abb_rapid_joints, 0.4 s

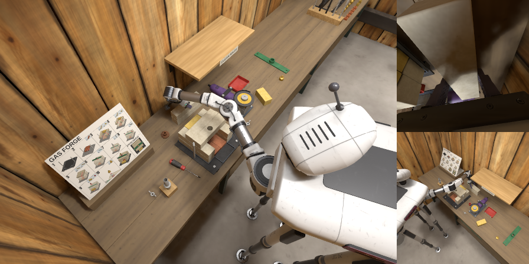R joints 55 99 -113 55 -97 88 -67, 779 -434 94, -20 -46 -87, 92 -40 0, 56. Torso joints 654. Base. Camera 370 415 1252, 19 -50 -85, -94 -34 -1
MoveAbsJ [54.6,99.1,-113.2,54.7,-96.8,88.1,-67.1], vmax, fine, tool0;
g_MoveTo 55.8;
Set_torso [653.7];
Set_base [0.0,0.0,0.0];

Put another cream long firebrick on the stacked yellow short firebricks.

MoveAbsJ [55.0,100.7,-112.5,55.5,-96.1,89.3,-67.4], vmax, fine, tool0;
g_MoveTo 42.7;
Set_base [0.0,-0.1,0.0];
